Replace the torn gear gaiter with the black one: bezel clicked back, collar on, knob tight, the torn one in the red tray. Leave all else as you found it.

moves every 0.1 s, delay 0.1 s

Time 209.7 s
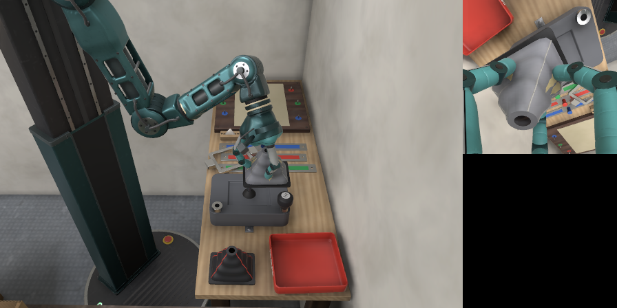C542 R516665415499600501450499586056t500459652i522513649m463521652e449637433

R525530464
R524533466499499498500
R523534467
R522535468499499499500
R522535470
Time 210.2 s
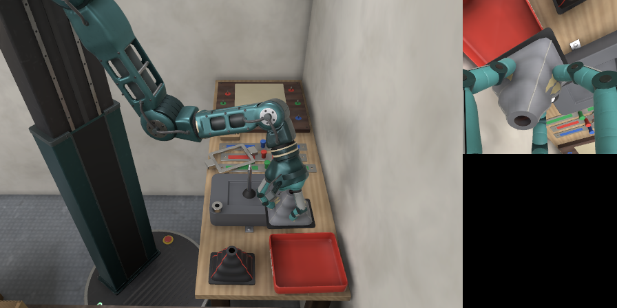C542 R532683394499600500448499585056t500459652i522513649m463521652e461633424

R519531474500499499500
R515526479
R511520485
R507515490
R504508495499499499500i498500499m516490496
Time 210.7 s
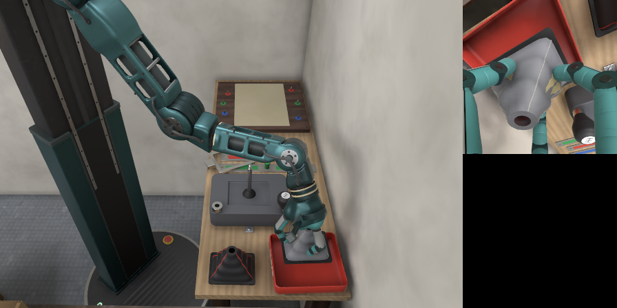C542 R540697382499600501447499585056t500459652i522513649m463521652e470627418

hold
hold
hold
R500503498500496500500
R501506496500492500500
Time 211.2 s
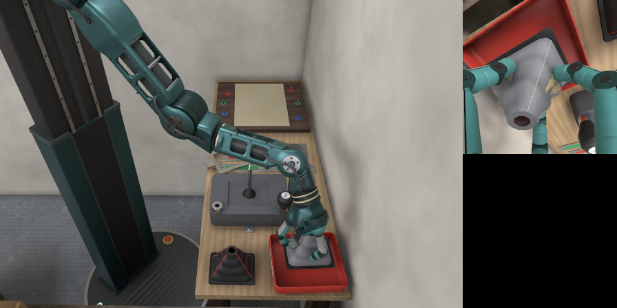C542 R541699381500600500445500584056t500459652i522513649m463521652e471625417

R501508495500490500500
R500512496500490500500
R500518497500494499500
R500522499
R500519500500500500500
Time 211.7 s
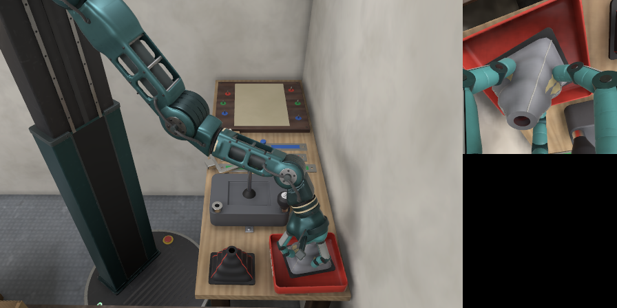C542 R541707379500600500434500575056t500459652i522513649m463521652e474623414

R500513500t500509498i498500499m512492497
R500507501t500503500i499500500m504497500
Rt500499500i501500500m499500500
Rt500499500i501501500m499501500
Rt500499500i502501501m499501500
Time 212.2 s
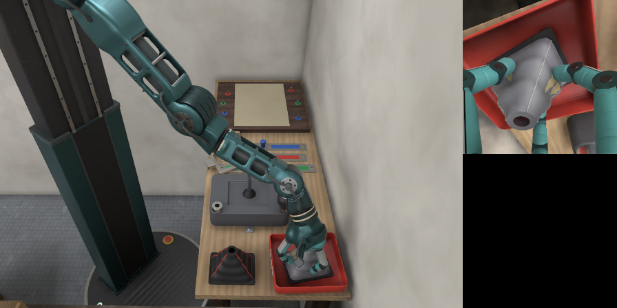C542 R541711379500600500434500575059t500457652i522513649m462522653e477620413

Rt500498500i503502501m498501500
Rt500495500i507504501m496502500
Rt500494500i513508502m496502500
Rt500497500i513507502
Rt500501500i510506502m501500500
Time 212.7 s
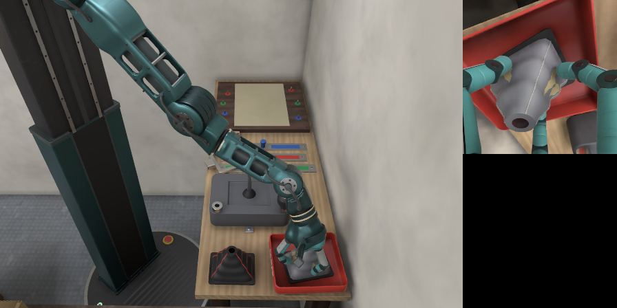C542 R541712379500600500434500575073t500452652i532519651m458524653e477620413

Rm502499500
hold
hold
R501486499t500497500i504502500m498501500
R500472499500500499500t500496500
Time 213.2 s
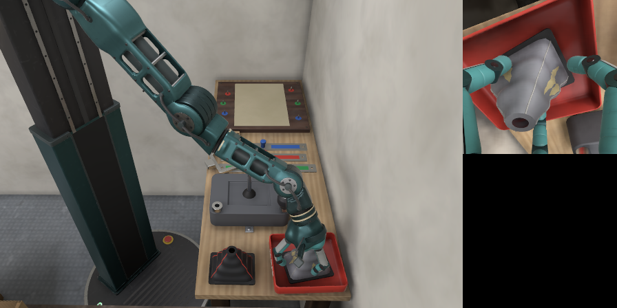C542 R542709379500600500434500575077t500453652i540523652m459524653e475622414

R493469501498501496500i504502500
R488471501496503492500
R480474501495504490500
R465478501495505490500
R452484501495506492500
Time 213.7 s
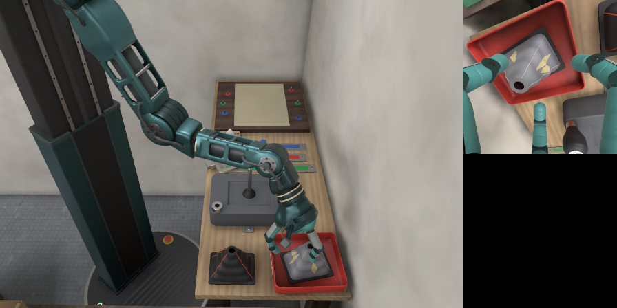C542 R533694379514599493439514578083t500450652i543525652m457525653e453636422

R447493500497506496500
R447500499500507500500
R448505499502507504500
R452508500504506507500
R459509500506505509500
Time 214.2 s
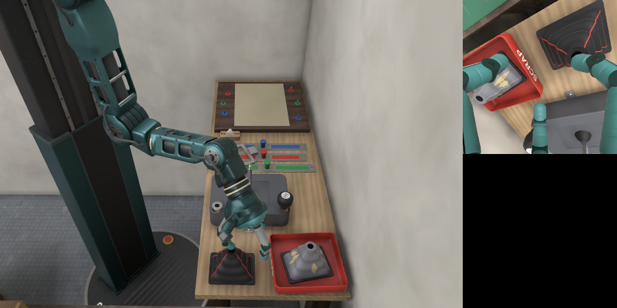C542 R507693378514599491448515584084t500450652i544525652m457525653e433641430

R466508499507504510500
R475506499506503508500
R484505500504502506500
R492503500
R498500500
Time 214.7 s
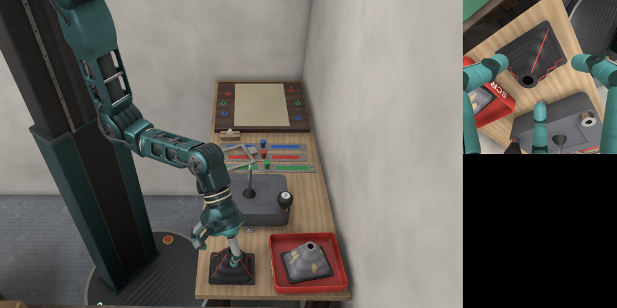C542 R492696378500600500452500588084t500450652i544525652m457525653e429641431

hold
hold
R500512500t500501500i499499500m501499500
R500523499t500505500i494496500m506496499
R500527499t500502500i498499500m501499500
